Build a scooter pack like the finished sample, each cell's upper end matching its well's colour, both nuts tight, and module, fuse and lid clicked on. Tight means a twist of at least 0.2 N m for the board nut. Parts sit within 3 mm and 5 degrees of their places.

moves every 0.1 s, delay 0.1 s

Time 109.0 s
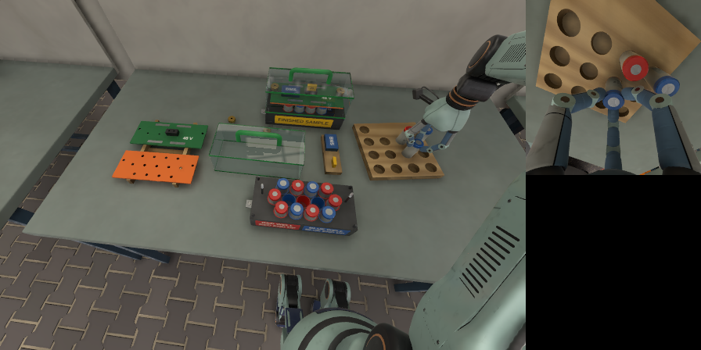C560 R617623352500600500600500504026t500479646i518511646m482510646e578528281

R501454500
R501446500
R500442500
R498441499500498500500
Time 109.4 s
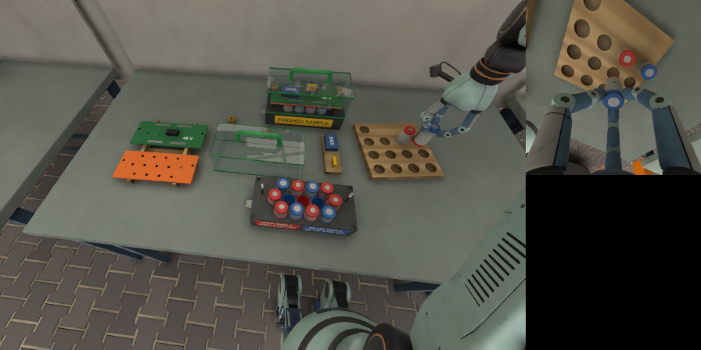C560 R617604352500600500600500504026t500479646i518511646m482510646e576525277

R493444496500496500500
R476463486500495500500
R458483477500494500500
R449494471499494500500
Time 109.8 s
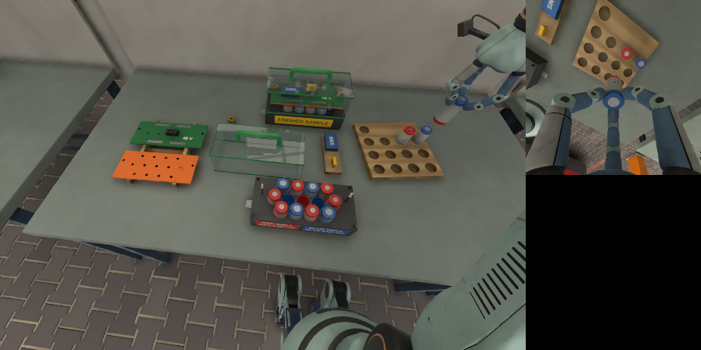C560 R612582349500600501600500509026t500479646i518511646m482510646e572520271

R448499470499494500500
R449500470500494501500
R448500470500494501500
R448499470499494501500
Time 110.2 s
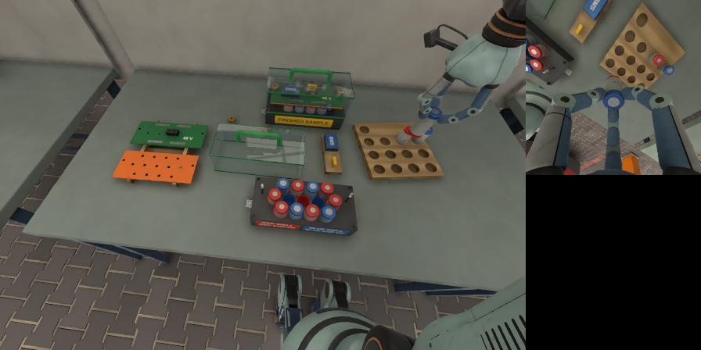C560 R590581336500600501598500519026t500479646i518511646m482510646e560510254

R448499470499494501500
R448500471500494501500
R448500470500494501500
R448499470499494501500
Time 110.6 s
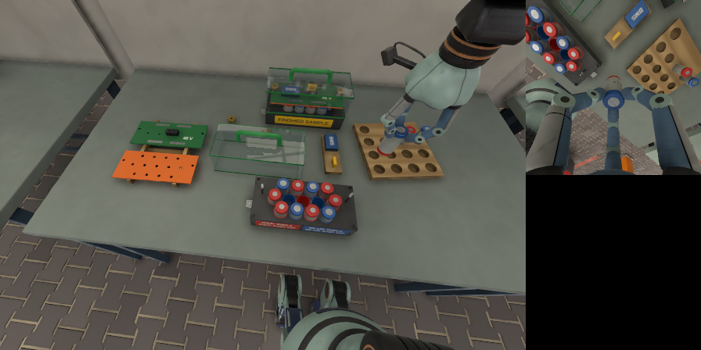C560 R567581323500600501596499528026t500479646i518511646m482510646e555506237

R448500471499494501500
R448503471500494501500
R452509473500495501500
R470528483499496501500
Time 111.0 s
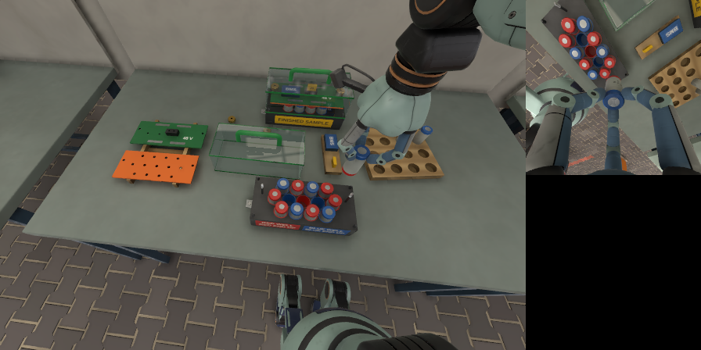C560 R545582309501600501593499536026t500479646i518511646m482510646e558505224

R487547494499496501500
R496552499
R499546500
R500536500
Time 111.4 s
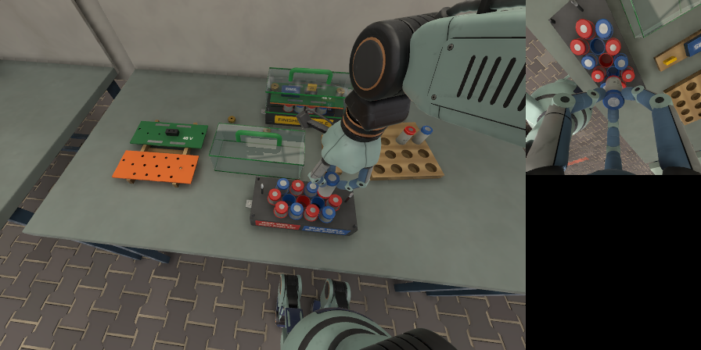C560 R537599304500600500591500541026t500479646i518511646m482510646e559505226

R500526500
R500513500
hold
hold
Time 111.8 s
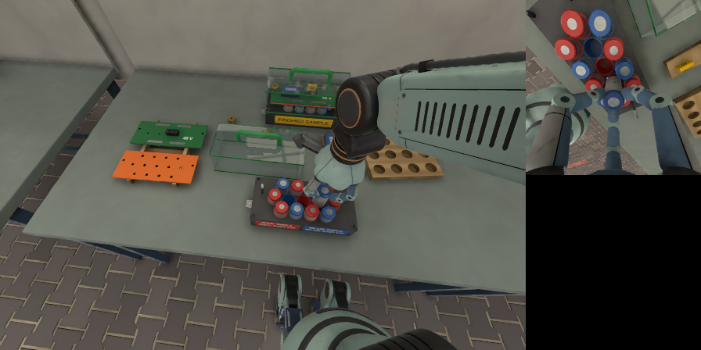C560 R537611304500600500591500541026t500479646i518511646m482510646e558505232

hold
R500502500
R500504500
R501505500
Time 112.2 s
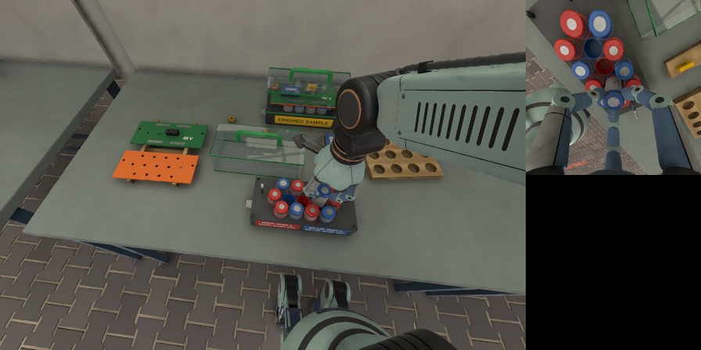C560 R537611305500600500591500541026t500479646i518511646m482510646e558505232

R501505500
R500506500
R500505500
R500505500
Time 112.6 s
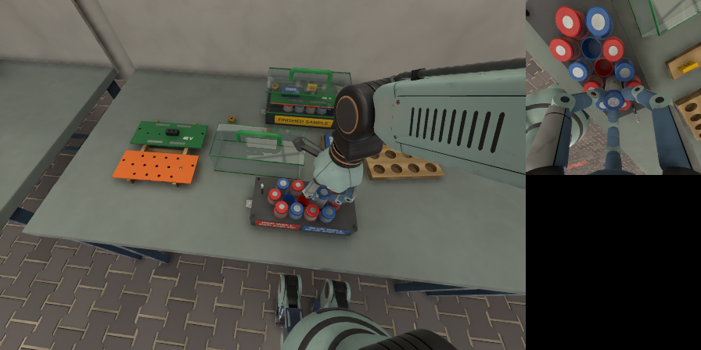C560 R537614305500600500591500541026t500479646i518511646m482510646e557505233

R500505500
R500505500
R500505500
R500506499
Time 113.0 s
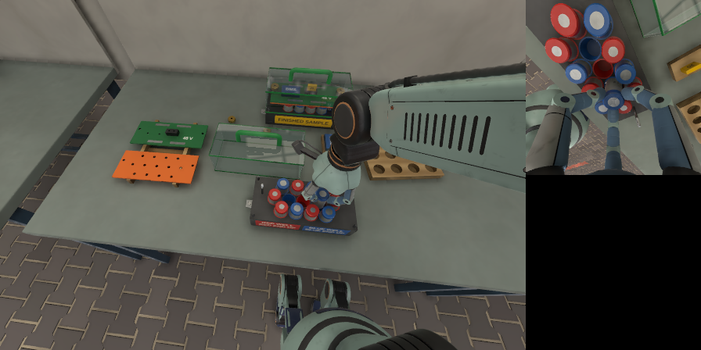C560 R537616305500600500591500541026t500479646i518511646m482510646e557506235

R500506499i483488491m518491491
R500505500
hold
hold
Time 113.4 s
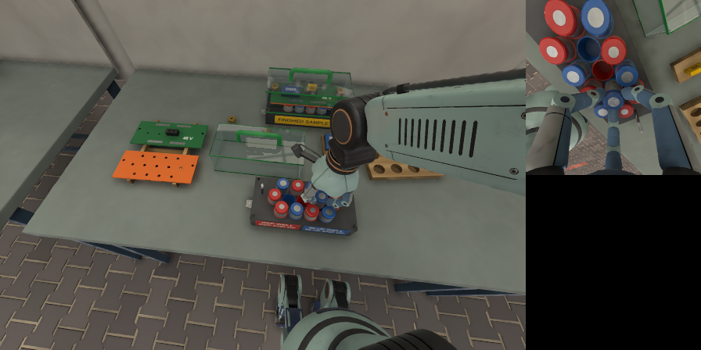C560 R537619304500600500591500541026t500479646i519510646m483510646e557506236

hold
Rt500508497i490494495m509494495
Rt500501500i499499500m501499500
Rt500498500i502501500m498501500
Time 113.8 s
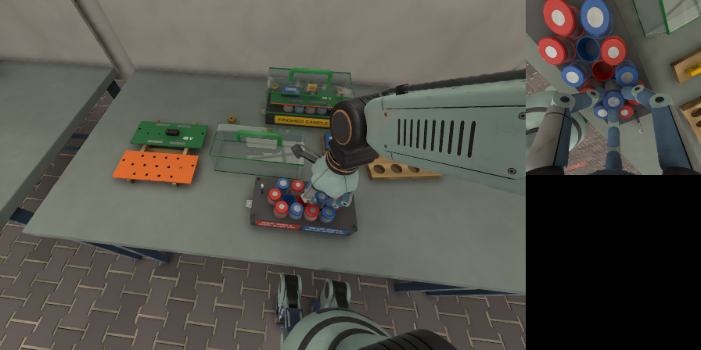C560 R537619304500600500591500541027t500478646i519511646m482510646e557506236

R500498500t500496500i503502500m497502500
R503490502t500493500i506504500m493504500
R507481506t500493500m493504500
R518479514500499500500t500496500
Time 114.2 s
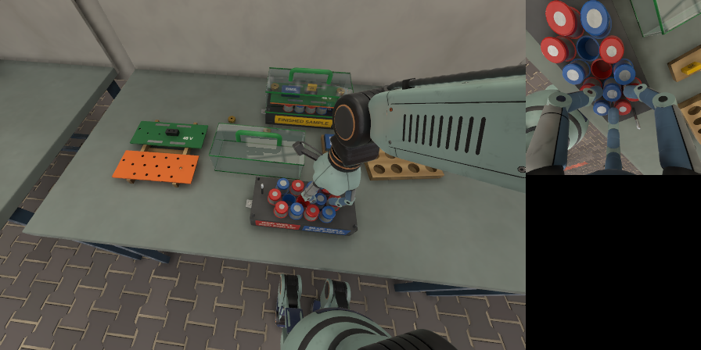C560 R538616305500600500591500541038t500472646i524513647m477513646e557506235

R530482523
R540489531500498500500
R545496534500497499500
R548499536500497499500
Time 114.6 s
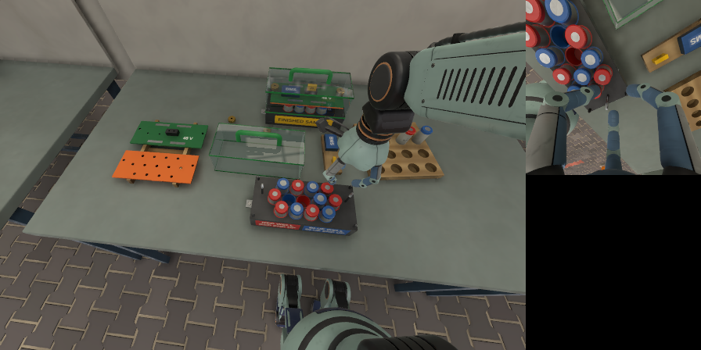C560 R552609316499600500590501543045t500470646i526515647m474515646e556506238

R548500536
R549501536500498499500
R548501536500497499500
R548501537501497499500
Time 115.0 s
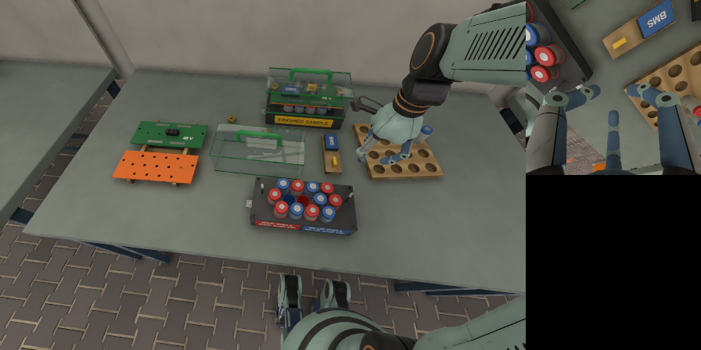C560 R572609332499600499589501546045t500470646i527515647m474515646e557509252

R548501537501497499500
R547501536500497499500
R548501537500497499500
R548502537
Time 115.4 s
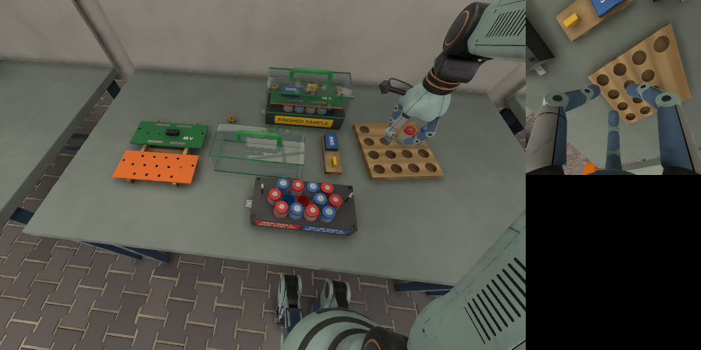C560 R593609348499600499586501550045t500470646i527515647m474515646e565517269

R547504535501498500500
R540511530501497500500
R532518525
R520521516
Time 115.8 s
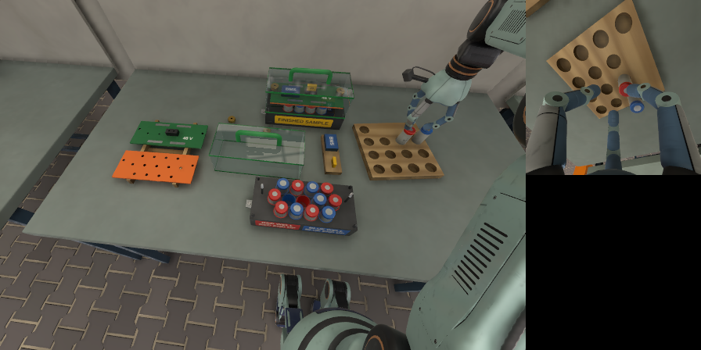C560 R612612362499600499584501554045t500470646i527515647m474515646e576530284

R510520508
R503513502
R500504500
hold
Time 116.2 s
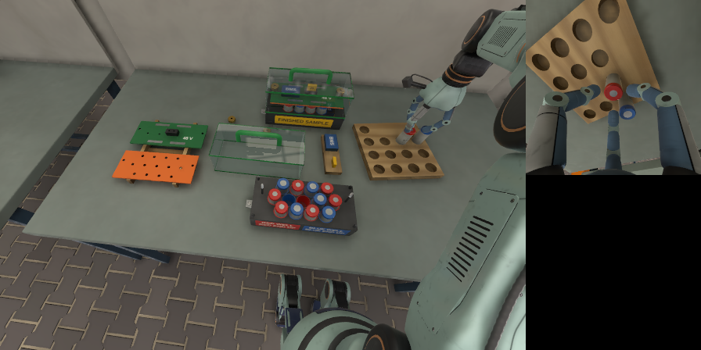C560 R616619365499600500584501554045t500470646i527515647m474515646e580537289

hold
R500507500t500505500i495497500m504498500
R500513500
R500513500t500505500i495497500m504498500
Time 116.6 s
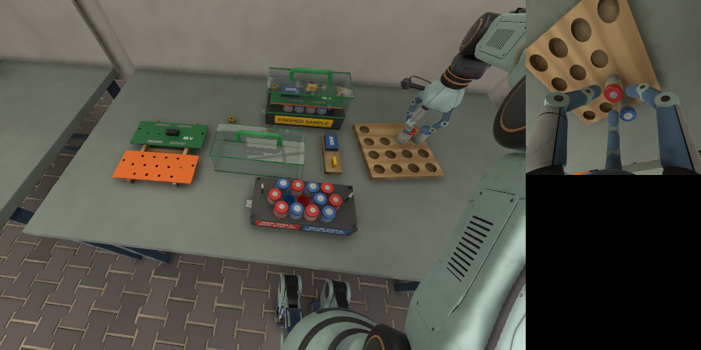C560 R616621365500600500584500554040t500472646i524514647m475515646e580537289

R500510500t500504500i495497500m504498500
R500506500t500504500i495497500m503498500
Rt500504500i495497499m504497500
R500501499t500499500i500500499
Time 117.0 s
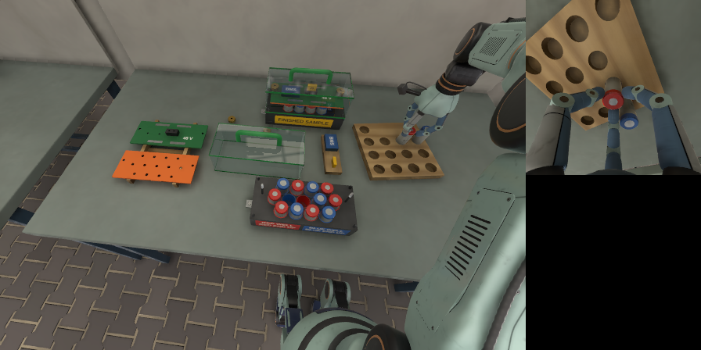C560 R616624365500600500584500554030t500477647i520511647m480512646e580538290

Rt500501500i498499499m500499500
Rt500507497i491494496m507496497
Rt500513495i484490493m513493494
Rt500514494i482489491m516491492
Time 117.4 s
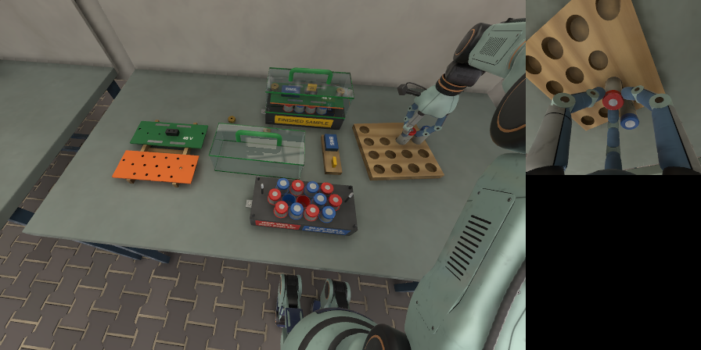C560 R616625365500600500584500554027t500479646i518511646m481511646e580538290

R500498500
R500489500t500510496i486491494m512494494
R500477500
R500463500
R500452500t500511495i485491492m513493493
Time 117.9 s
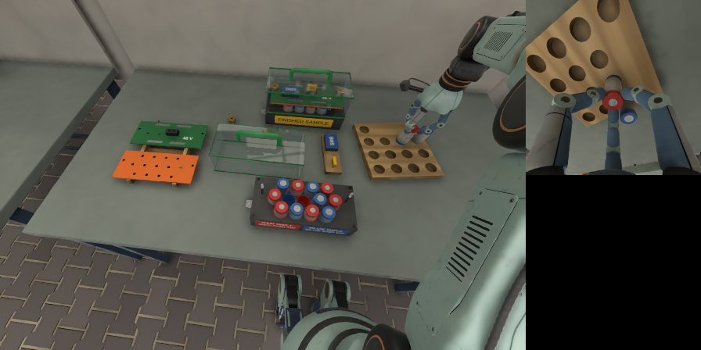C560 R616620365500600500584500554026t500479646i518511647m481511646e580537289

R500444500t500513494i483490490m515492492
R500440500t500514494i481489489m517491491
R499439500i481488489m518491491
R495443497500501500500t500515493
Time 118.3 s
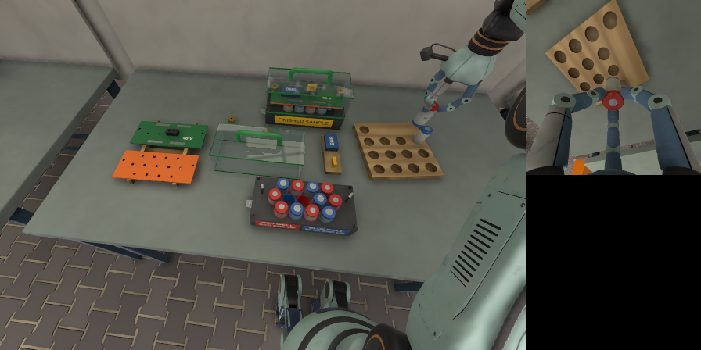C560 R616597365500600500584500554026t500479646i518510647m481510646e579534286

R478461486500502500500
R460481474499502500500
R450493467499502500500
R449498466500502500500
